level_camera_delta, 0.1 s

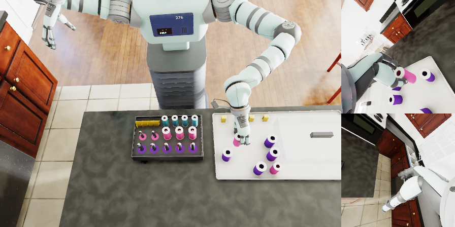R -428 580 633, 0 100 0, -58 0 -82, 81, tips 13 -10 103, 18 89 104, 3 90 105. L 171 862 355, 0 100 -1, -32 1 95, 26, tips 13 -20 104, 18 -59 105, 3 -58 105. Base. Camera 1046, -8 88 47, 100 10 0

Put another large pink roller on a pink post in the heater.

R500500500 L451501511500517501485t501486497i499509498m500503499 B500500500
